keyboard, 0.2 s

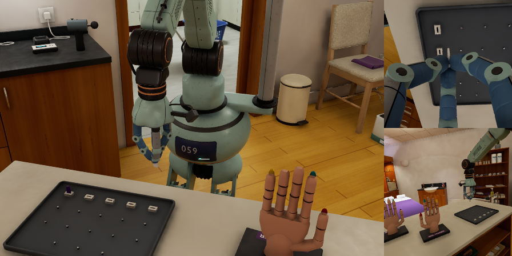R -81 489 768, -1 100 0, -73 -1 -68, 1, tips 0 -7 147, 9 5 146, -7 4 146. Base. Camera 684, 1 48 88, 100 -1 0

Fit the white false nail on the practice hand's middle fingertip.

> d38 r19 s17 e1 x1
